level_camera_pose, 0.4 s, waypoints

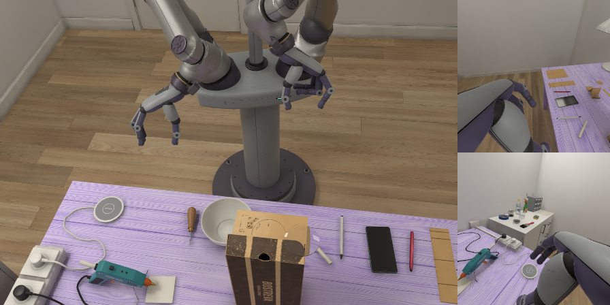R -264 816 747, -11 89 -44, -99 -13 0, 71, tips 17 8 137, 26 95 138, 6 95 138, -16 95 134. L 126 764 787, -10 88 -47, -99 -15 -7, 38, tips 17 -8 135, 26 -90 130, 5 -37 99, -11 -31 88. Camera 1095, -7 76 64, 100 9 0
R434704437489589456401487500071t500500500i500500500m500500500r500500500 L532691447490588453401485493038t500500500i500500500m500500500r500500500

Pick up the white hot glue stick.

R439705436485585449406471480039t500515500i498482500m500481500r502481500 L532697440496584446401504514013t500482479i499518485r500501500
